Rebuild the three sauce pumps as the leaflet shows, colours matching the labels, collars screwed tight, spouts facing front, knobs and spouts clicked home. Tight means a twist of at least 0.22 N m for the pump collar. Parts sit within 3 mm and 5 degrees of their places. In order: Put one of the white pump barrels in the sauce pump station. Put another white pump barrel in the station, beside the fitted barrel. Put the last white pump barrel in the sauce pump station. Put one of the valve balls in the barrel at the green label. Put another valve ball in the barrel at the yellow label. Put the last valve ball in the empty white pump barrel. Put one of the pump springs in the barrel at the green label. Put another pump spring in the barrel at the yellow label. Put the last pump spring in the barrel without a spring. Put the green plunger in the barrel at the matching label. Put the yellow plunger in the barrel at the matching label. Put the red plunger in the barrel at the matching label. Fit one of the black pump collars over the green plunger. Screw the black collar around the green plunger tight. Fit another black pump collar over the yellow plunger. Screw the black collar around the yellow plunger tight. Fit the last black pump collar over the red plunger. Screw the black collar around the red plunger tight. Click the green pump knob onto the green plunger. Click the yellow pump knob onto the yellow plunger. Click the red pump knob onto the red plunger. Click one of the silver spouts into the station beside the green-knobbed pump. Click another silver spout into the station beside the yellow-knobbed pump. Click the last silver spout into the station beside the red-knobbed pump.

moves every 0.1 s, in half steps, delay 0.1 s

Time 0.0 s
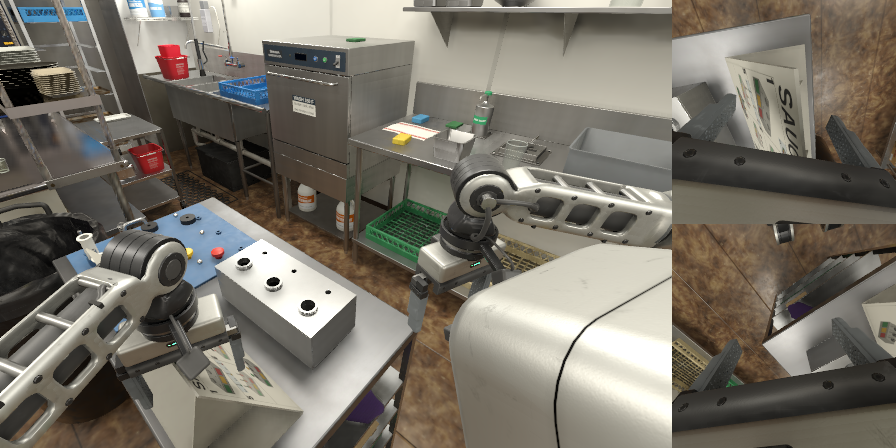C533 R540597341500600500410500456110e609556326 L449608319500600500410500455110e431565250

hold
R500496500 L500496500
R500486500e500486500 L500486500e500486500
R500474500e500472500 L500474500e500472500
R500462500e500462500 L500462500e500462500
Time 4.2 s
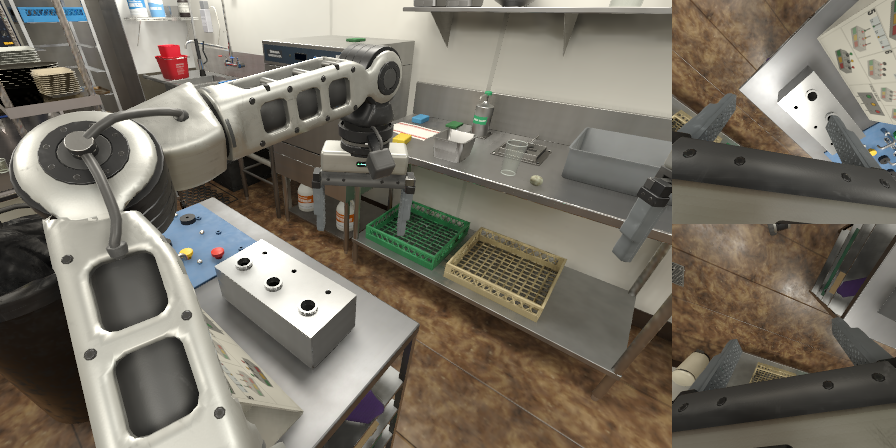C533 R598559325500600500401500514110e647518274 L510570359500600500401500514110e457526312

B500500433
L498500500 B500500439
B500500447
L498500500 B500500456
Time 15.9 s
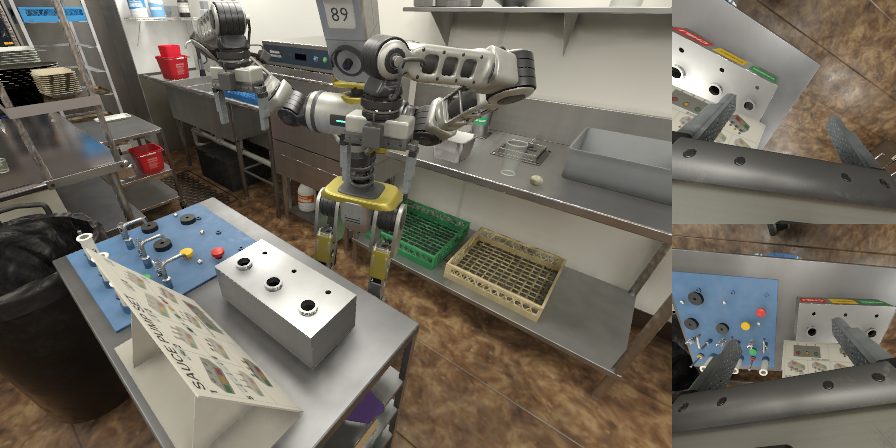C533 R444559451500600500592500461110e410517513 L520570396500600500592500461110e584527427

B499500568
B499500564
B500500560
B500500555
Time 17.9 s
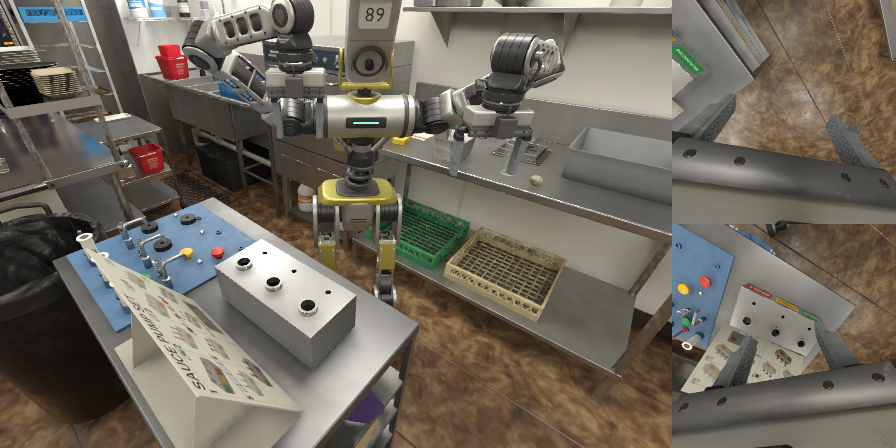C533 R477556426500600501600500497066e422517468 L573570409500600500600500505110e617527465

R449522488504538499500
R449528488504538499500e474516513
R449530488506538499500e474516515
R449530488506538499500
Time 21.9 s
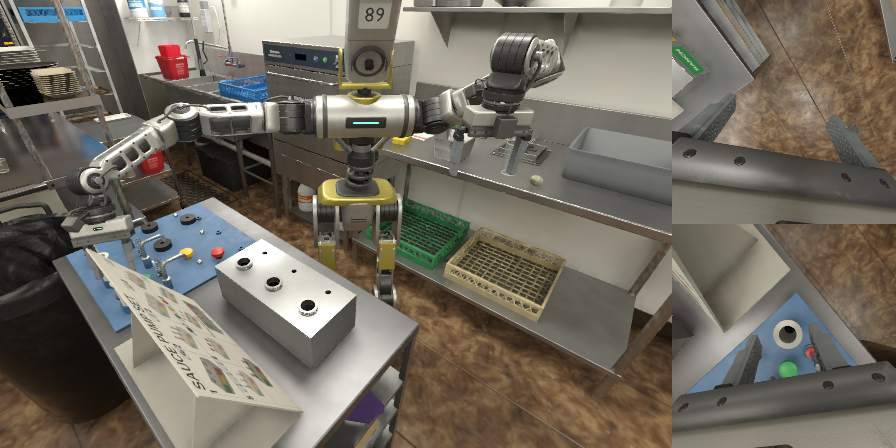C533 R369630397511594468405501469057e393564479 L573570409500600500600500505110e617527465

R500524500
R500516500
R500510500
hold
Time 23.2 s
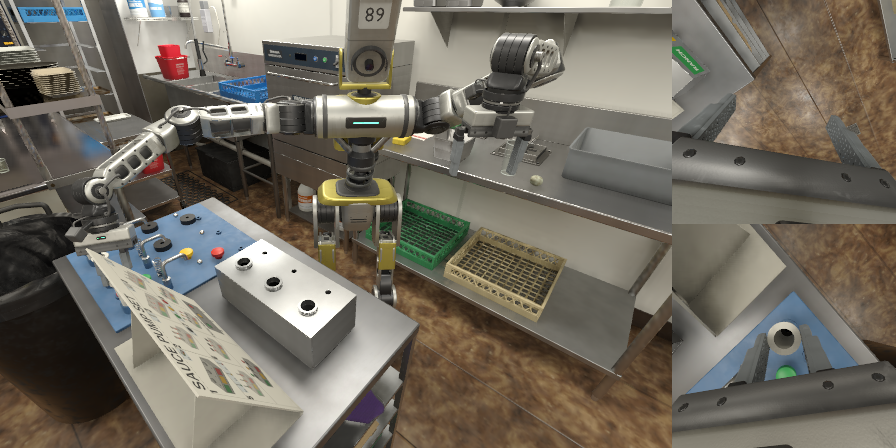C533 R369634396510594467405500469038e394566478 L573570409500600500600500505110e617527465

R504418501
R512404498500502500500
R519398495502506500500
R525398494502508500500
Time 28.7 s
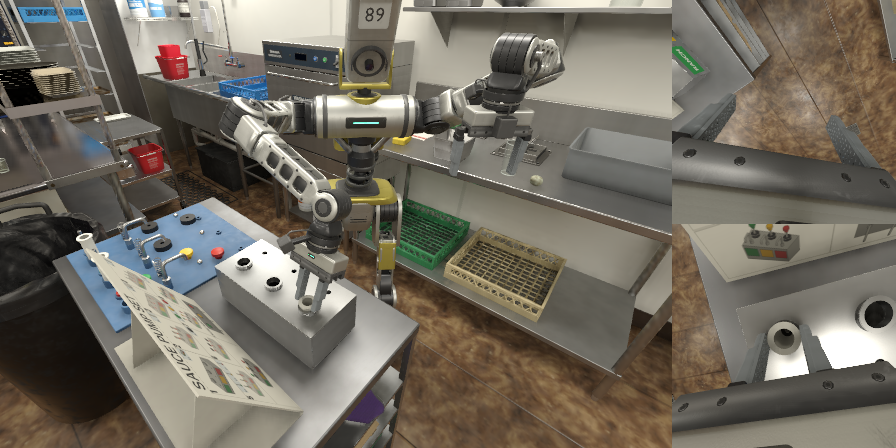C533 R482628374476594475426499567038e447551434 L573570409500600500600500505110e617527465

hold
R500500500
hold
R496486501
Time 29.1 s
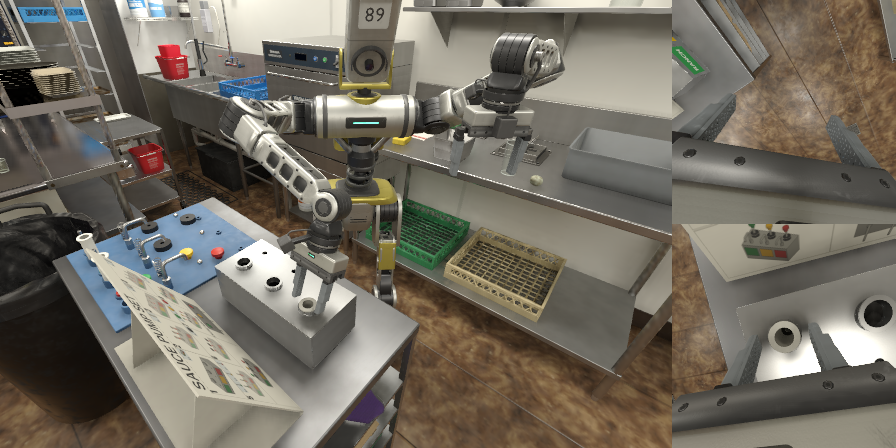C533 R482628374476594475426499567058e447551434 L573570409500600500600500505110e617527465

R490464504
R471448509
R440448518502500500500
R415462527
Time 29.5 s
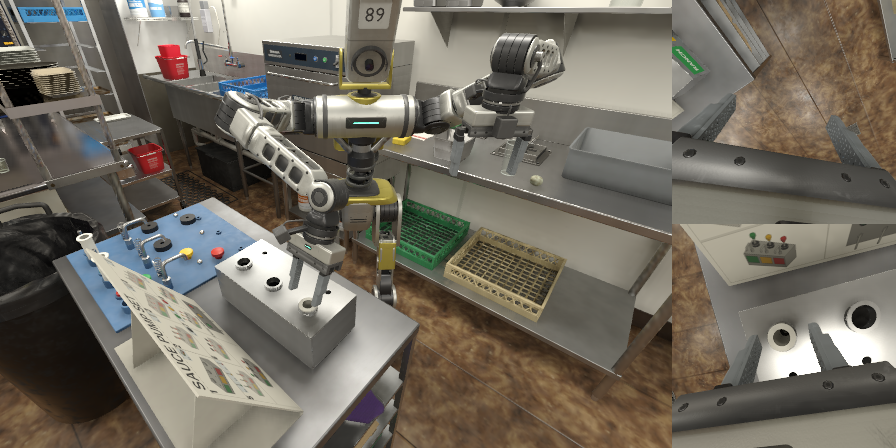C533 R480622375476594475426499567058e443547436 L573570409500600500600500505110e617527465

R402482531502500498500e416480545
R396496534502500498500e409500550
R396498534e408516554
R396498534
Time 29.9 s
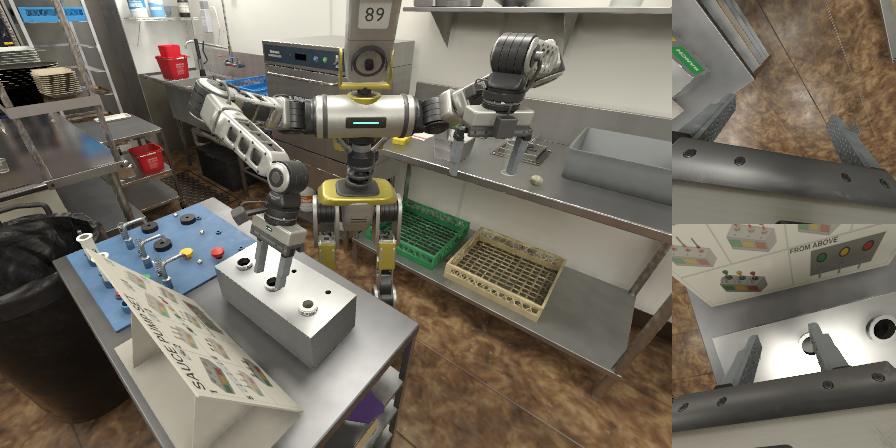C533 R460617381477594476425499567058e425544445 L573570409500600500600500505110e617527465

R396498534502500500500e421522562
R397498536e426530565
R396498534502502498500
R394498532
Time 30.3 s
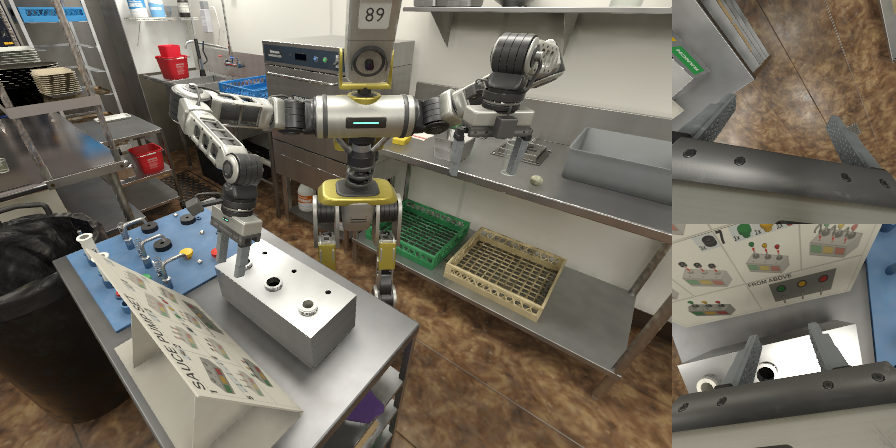C533 R438616389478595476425499566058e408549459 L573570409500600500600500505110e617527465

R396498534502500500500
R396498534502500500500
R396498534502500500500
R394498534502500500500
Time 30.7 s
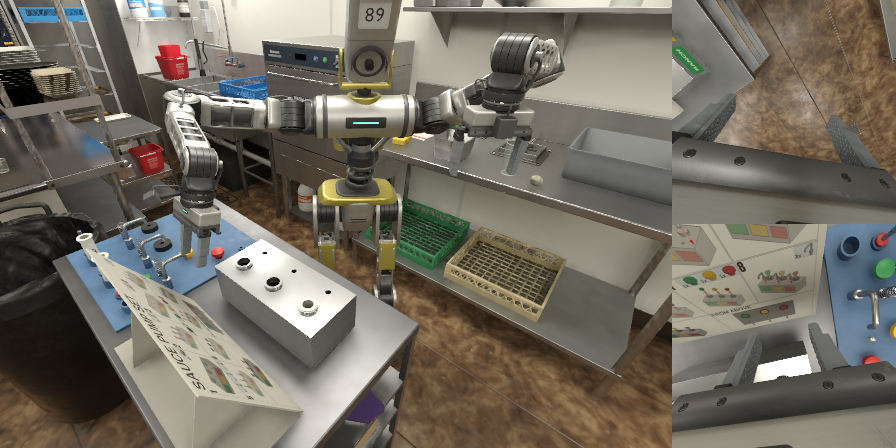C533 R415616396479595477426500567058e397555473 L573570409500600500600500505110e617527465

R396498534502500500500
R396502534
R396506534502500500500
R396512534
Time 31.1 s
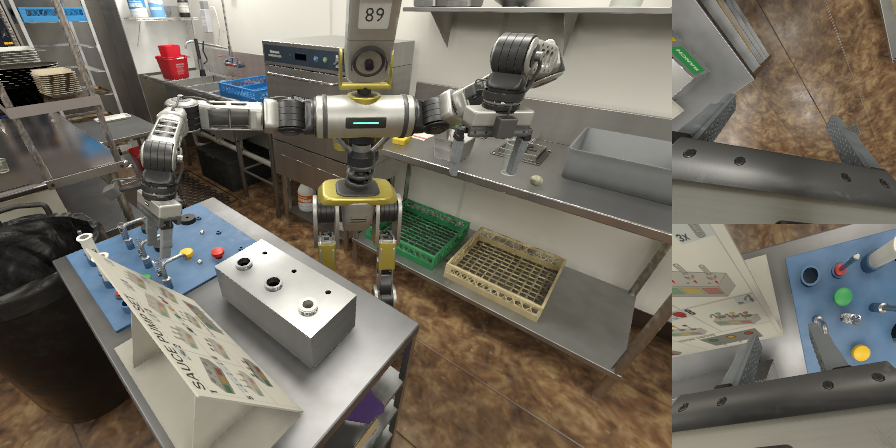C533 R393616403480596479425499567058e391562486 L573570409500600500600500505110e617527465

R398518533502502498500
R400524533
R400528531502500500500
R402530531
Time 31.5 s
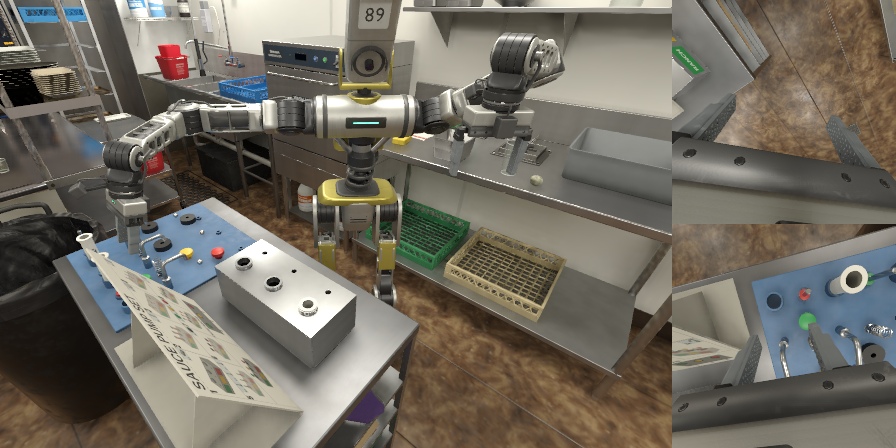C533 R371619410482596480426500567058e389566493 L573570409500600500600500505110e617527465

R402532533
R412536529500500500500
R427538523
R452538514
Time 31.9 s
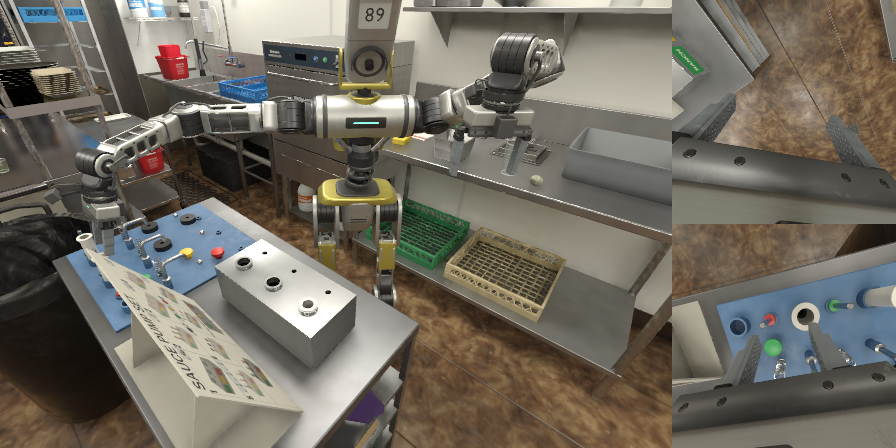C533 R350626417482596480426500567058e389567493 L573570409500600500600500505110e617527465

R479532506
R496526501500500500500
R502520500
R500514500
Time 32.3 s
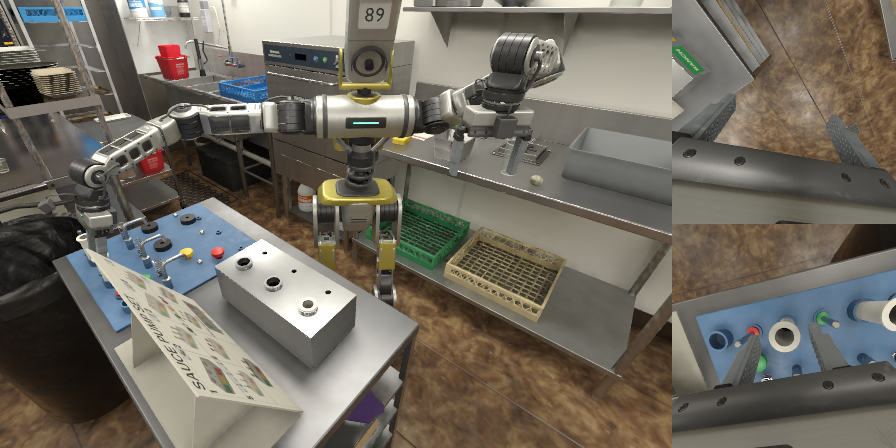C533 R344633419482596480425500567058e390567491 L573570409500600500600500505110e617527465

hold
hold
hold
R502500500500500500460
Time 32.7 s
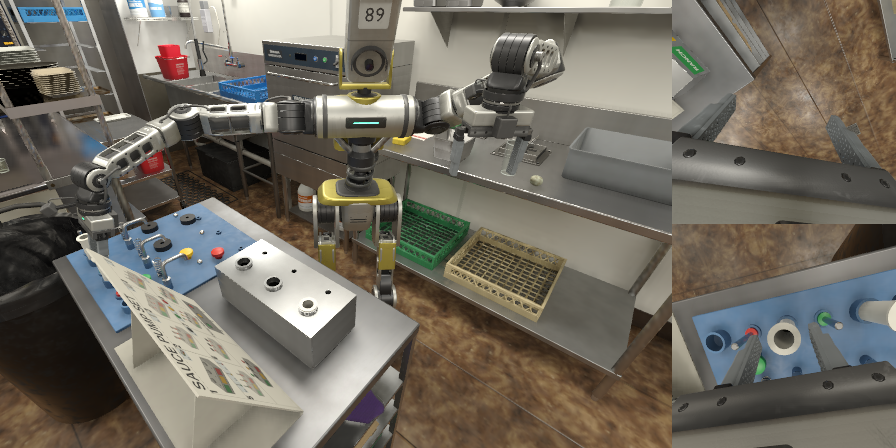C533 R344635419482596480425500567058e390567490 L573570409500600500600500505110e617527465

R500500500500500500460
R500500500500502500460
hold
R502488500
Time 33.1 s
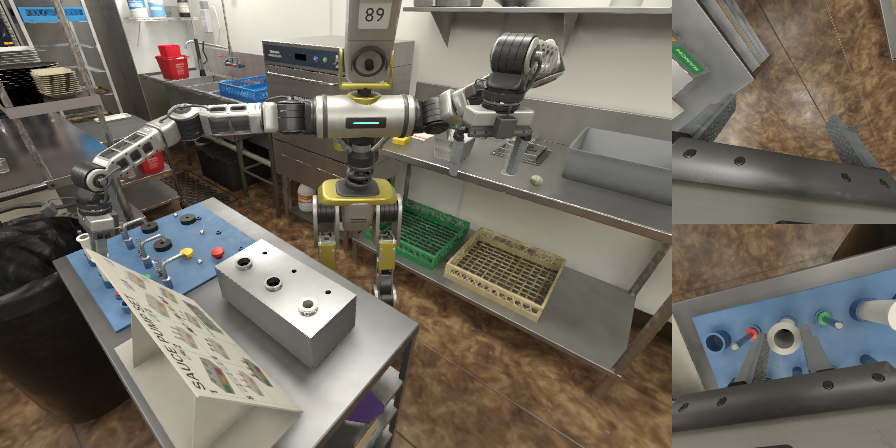C533 R344635419482596481426500567038e390567490 L573570409500600500600500505110e617527465

R500466500
R502438500
R508416499
R527410493
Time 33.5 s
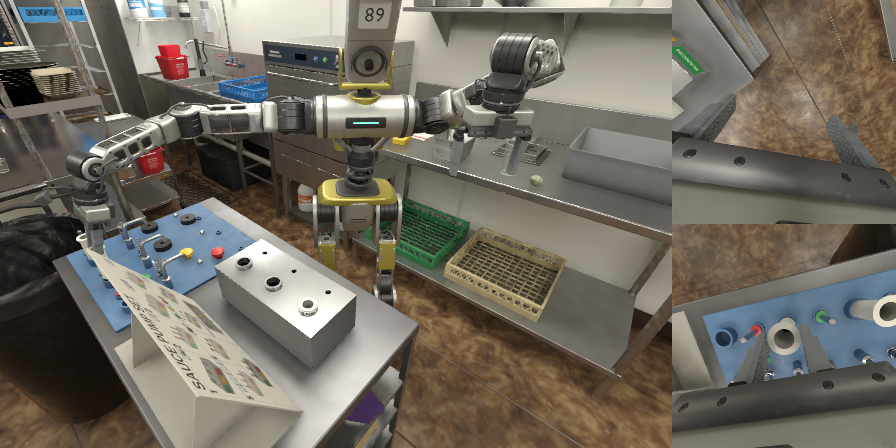C533 R344626419482596480426500567038e390567492 L573570409500600500600500505110e617527465

R557418486
R582440482
R598462477
R605480474
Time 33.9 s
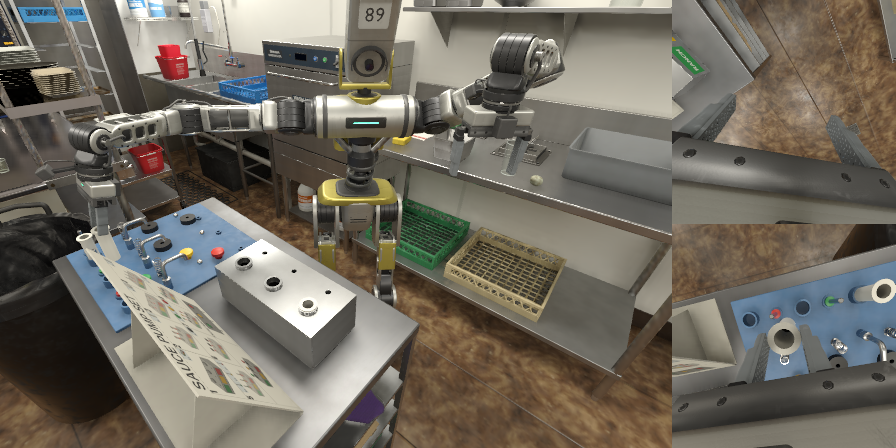C533 R358610416482596481426500567038e389566495 L573570409500600500600500505110e617527465

R609490473
R611492475
R611494475
R609494475
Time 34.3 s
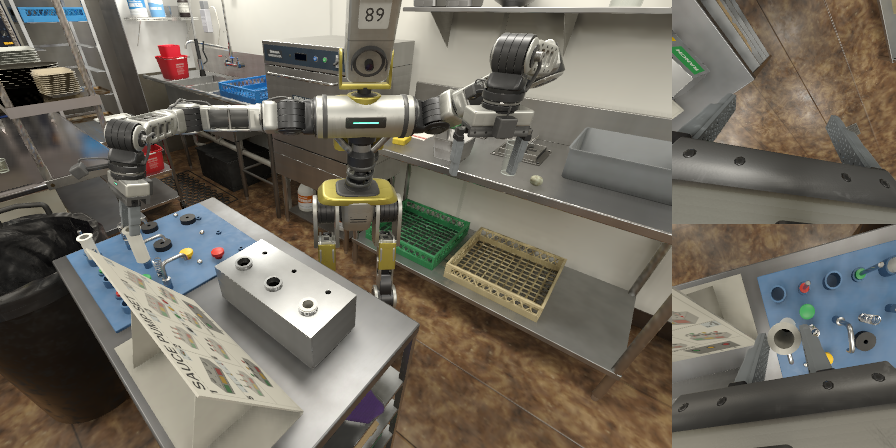C533 R381607410482596481426499567038e389566493 L573570409500600500600500505110e617527465

R609492473e512472461
R609492473
R609490473
R609494475
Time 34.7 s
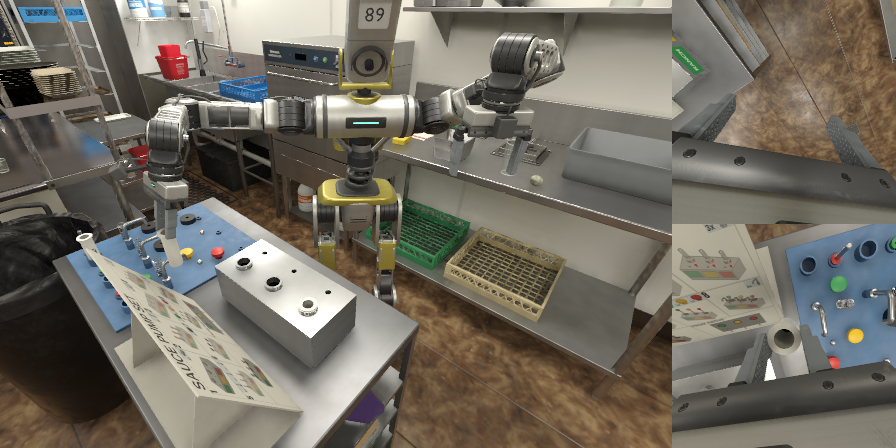C533 R404606405482596481426499567038e392560485 L573570409500600500600500505110e617527465

R609492475
R607492474
R607492476e540468434
R609492475e546464435
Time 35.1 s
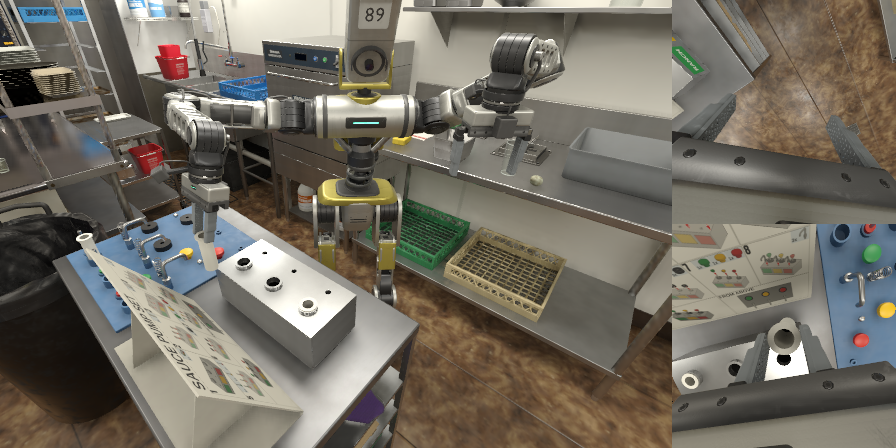C533 R427604399482596481426499567038e397555472 L573570409500600500600500505110e617527465

R609492475500498500500
R605496474
R599500475
R584506480500500498500
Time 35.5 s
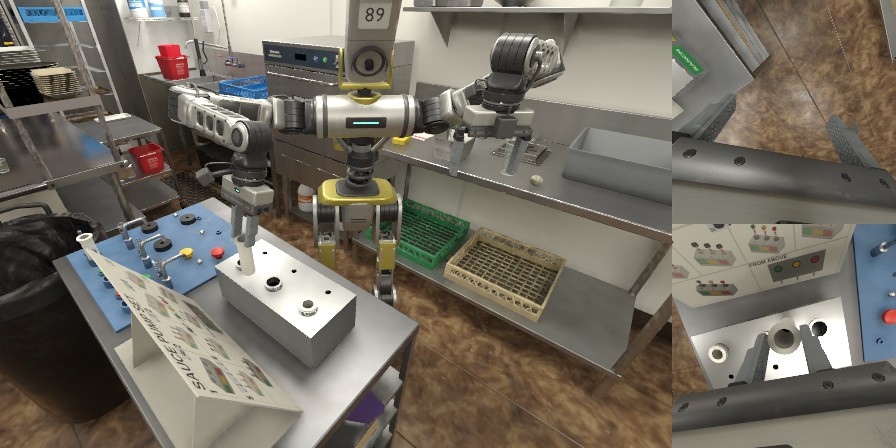C533 R450603394481596481426499567038e408548458 L573570409500600500600500505110e617527465

R559514488
R533514492
hold
R502502500
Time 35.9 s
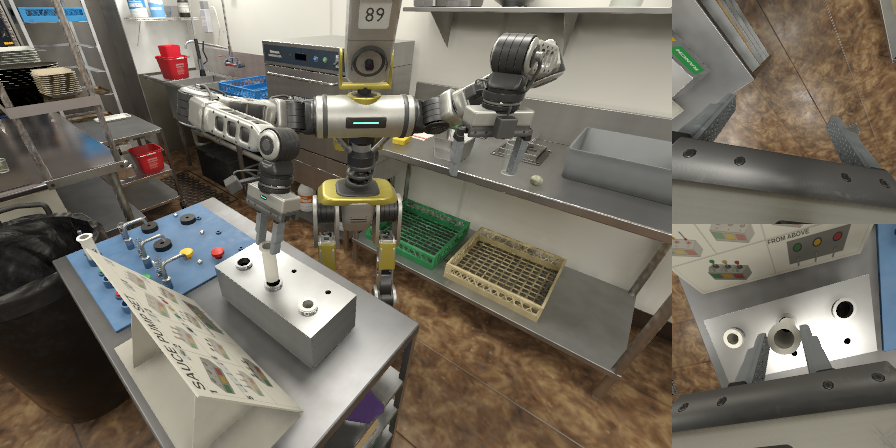C533 R461606392482597481426499567038e417548450 L573570409500600500600500505110e617527465

hold
hold
R500508500
R500516500
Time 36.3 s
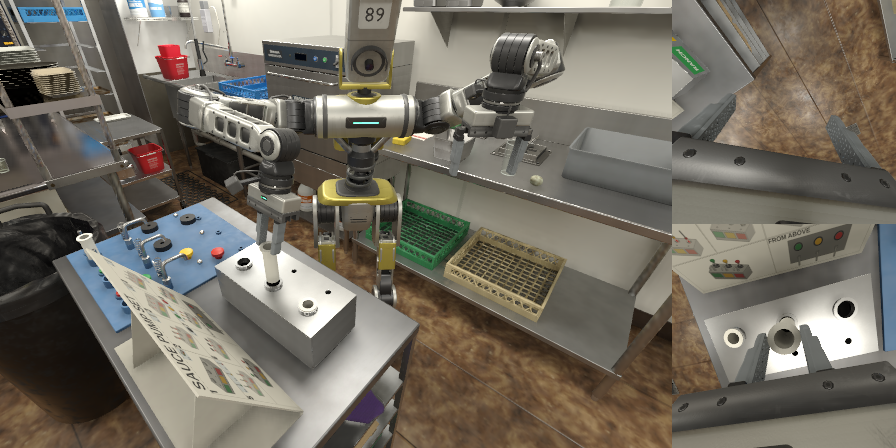C533 R461606392482597481426500567038e417548450 L573570409500600500600500505110e617527465

R498518500
R498516500500500498500
hold
hold
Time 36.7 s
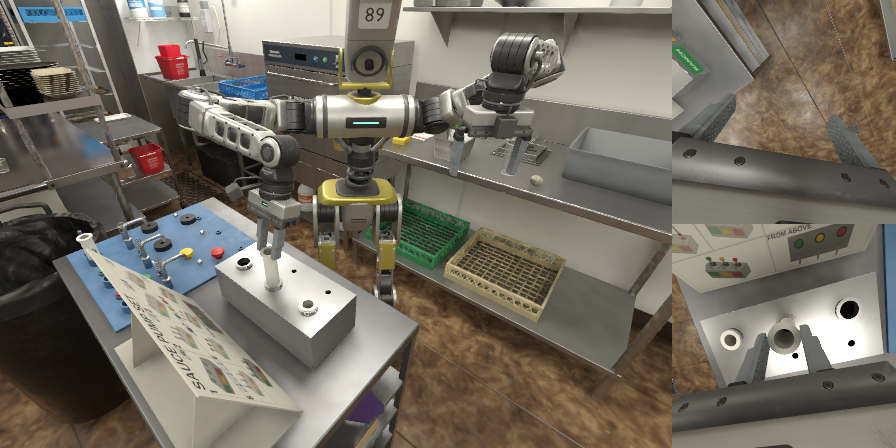C533 R461609392483597481426500567038e417549450 L573570409500600500600500505110e617527465

hold
R500522500
R500546500e503512493
R500566500e501518494
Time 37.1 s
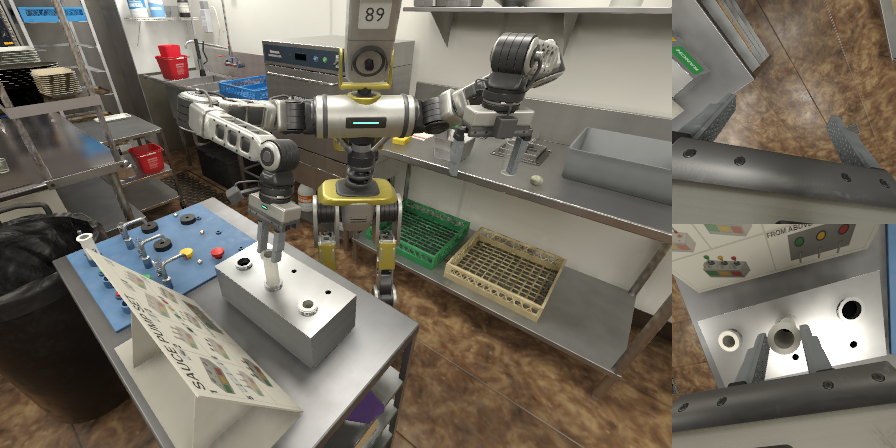C533 R461612392483597481426500567038e416550450 L573570409500600500600500505110e617527465

R500570500
R500564500
R500550500
R500528500
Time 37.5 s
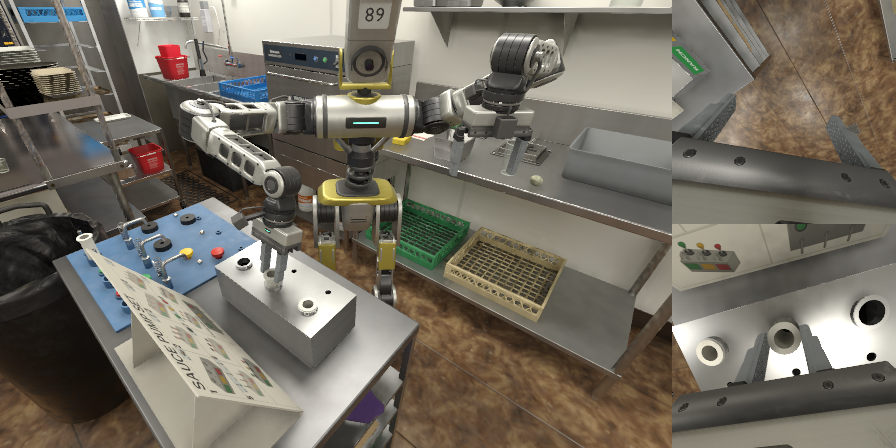C533 R461626392483597481426500567038e417555448 L573570409500600500600500505110e617527465

hold
hold
hold
hold
R500500500500500500520
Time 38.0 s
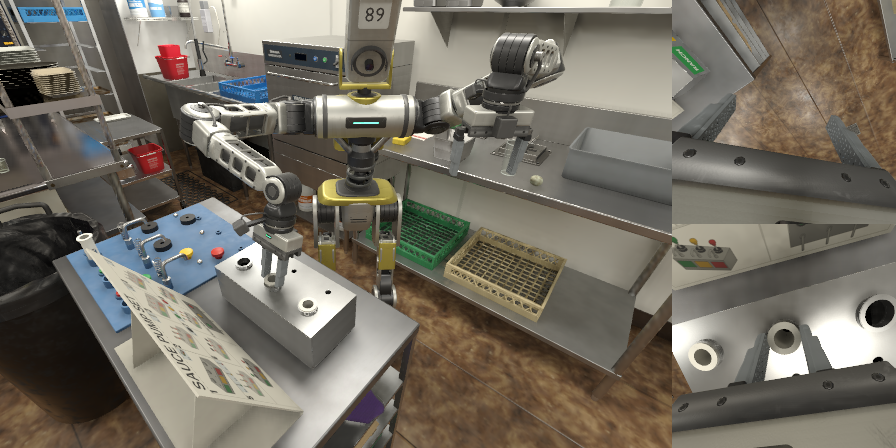C533 R461629392483597481426500567038e417556447 L573570409500600500600500505110e617527465

hold
hold
hold
R494488503
R485466505498502500500
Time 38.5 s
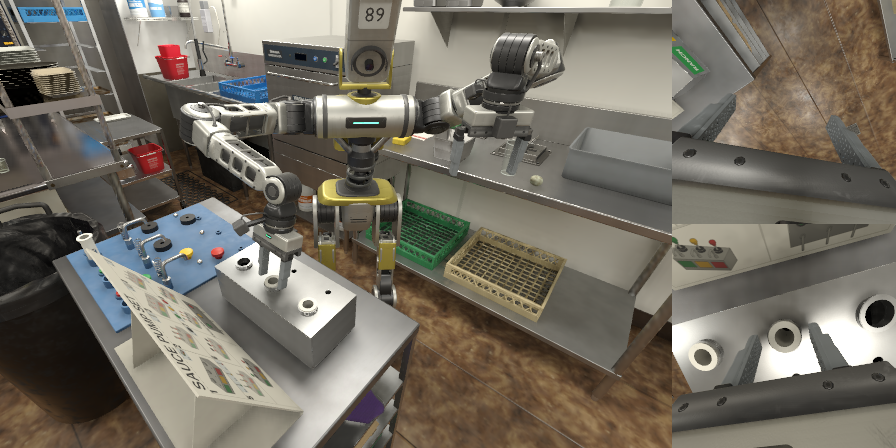C533 R461629392483597481426500567058e417556447 L573570409500600500600500505110e617527465

R464456512498504502500
R433466525498504502500
R408482532498506502500
R397496536498508502500e439506571
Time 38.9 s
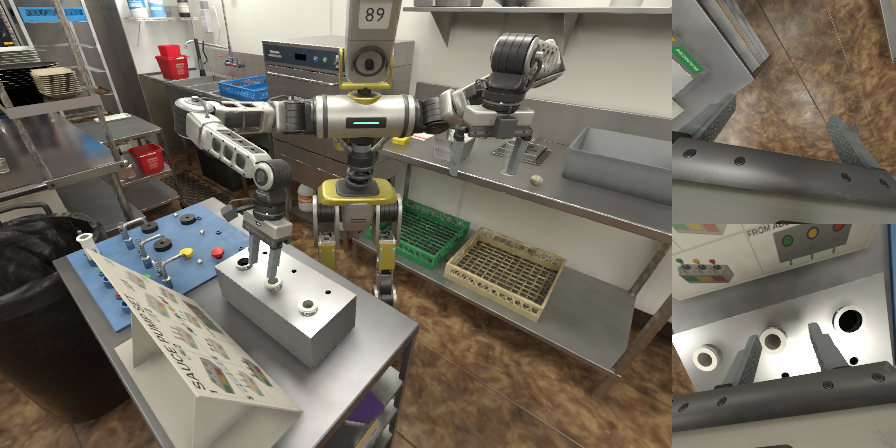C533 R453621394482596480427500568058e411554453 L573570409500600500600500505110e617527465

R395506536499508504500
R397506536499506504500
R397506536498506502500
R397506536498508502500
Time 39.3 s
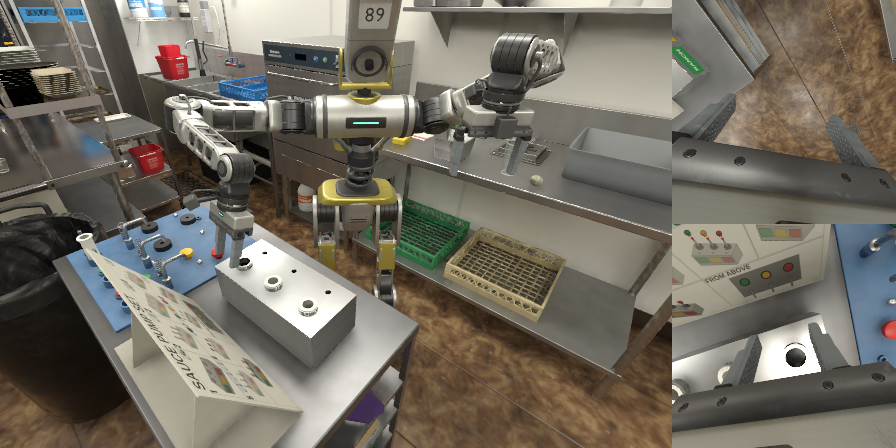C533 R431621402479595479431500572058e398557469 L573570409500600500600500505110e617527465

R397506536497508505500
R397504536497508505500
R397504536499508504500
R395504536499508504500
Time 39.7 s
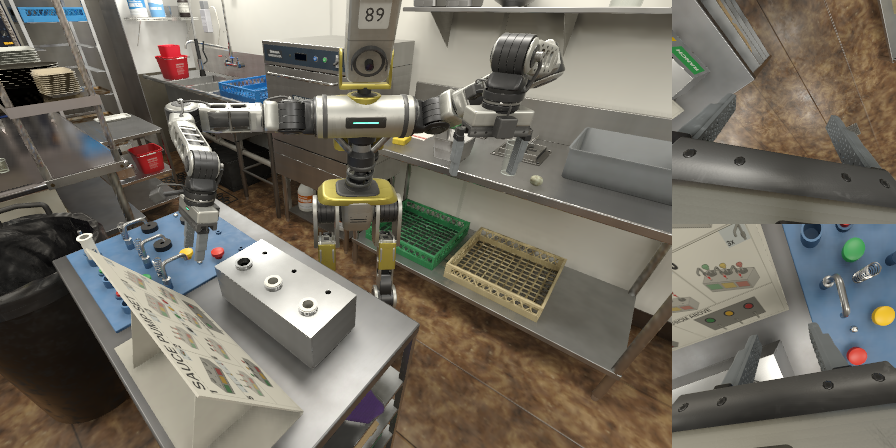C533 R409623410476595479435500576058e391564486 L573570409500600500600500505110e617527465

R397506536498508502500
R397506536496508503500
R397506536497508505500
R397506538499508504500e501522544
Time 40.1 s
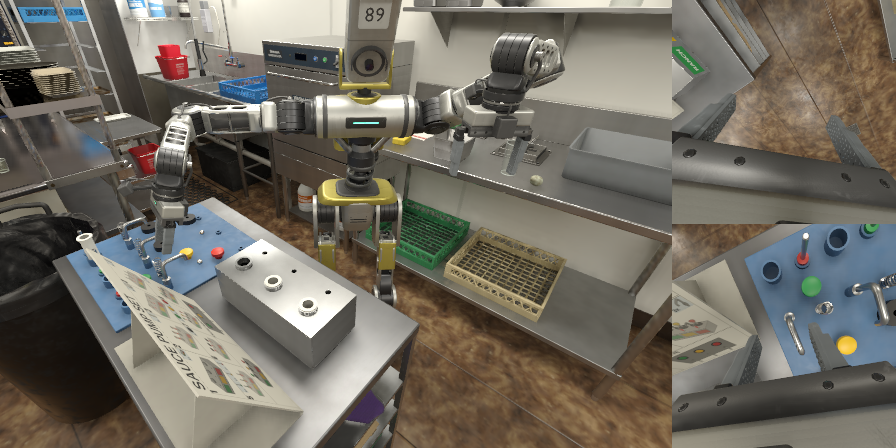C533 R387624417473594479439501579058e389570500 L573570409500600500600500505110e617527465

R397506536499508504500e502524538
R397506536499508504500
R397506538499508504500
R397504538499506504500
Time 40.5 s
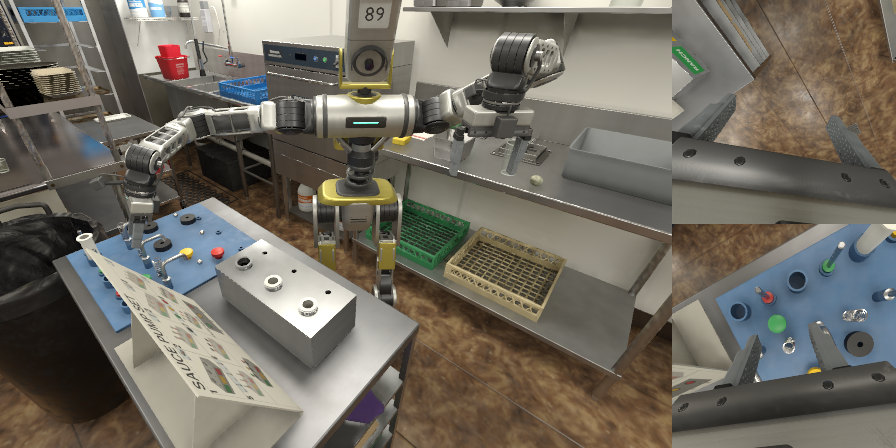C533 R364625425469593479444500583058e389574508 L573570409500600500600500505110e617527465

R397504536497506505500
R397506536497508505500
R397506536498508502500e501502494
R398504535499508504500e497500480
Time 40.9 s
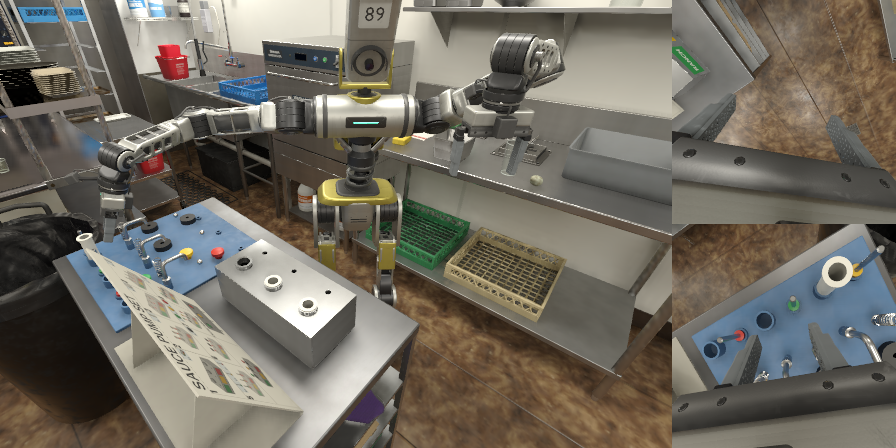C533 R342626433466592479448500585058e389575511 L573570409500600500600500505110e617527465

R408510530499508504500
R423520525
R448526517498504502500
R477528506498502502500
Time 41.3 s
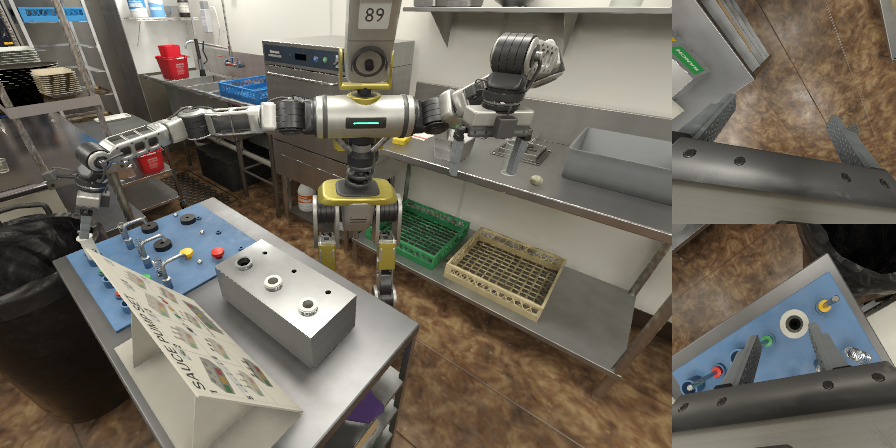C533 R322629440464591481452500588058e389573506 L573570409500600500600500505110e617527465

R496526499
R502522498
R500516500
hold
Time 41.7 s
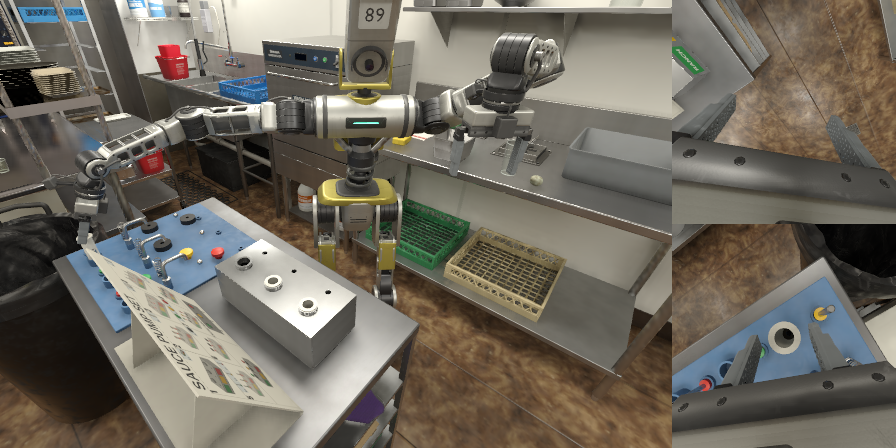C533 R319634441463591480453500588058e389572504 L573570409500600500600500505110e617527465

hold
hold
R500500500500500500460
R500500500500500500460
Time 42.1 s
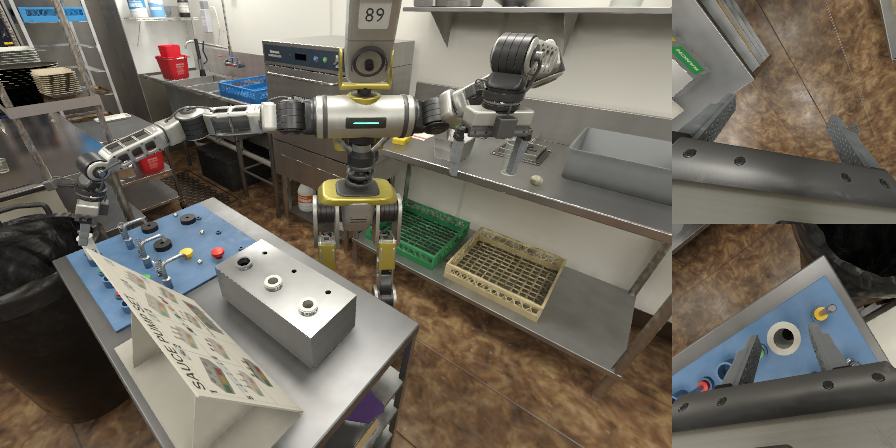C533 R319635441463591480453500588058e389572504 L573570409500600500600500505110e617527465

R500500500500500500460
R500500500500500500490
R500488500500500500490
R502468500500500500490
